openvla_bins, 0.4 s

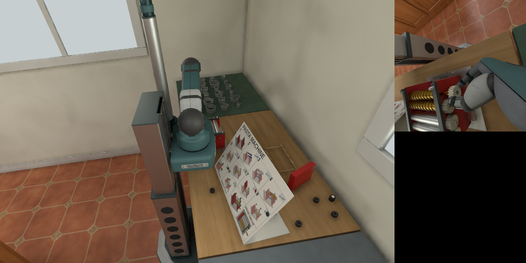R 7 -79 1344, 41 68 -61, -47 73 50, 13, tips 16 27 124, 16 64 125, 7 45 63. Base. Camera 865, -8 -78 -62

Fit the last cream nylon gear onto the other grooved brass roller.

129 133 121 127 125 129 0 128 128 128 128 128 128 128 128 128 128 128 128
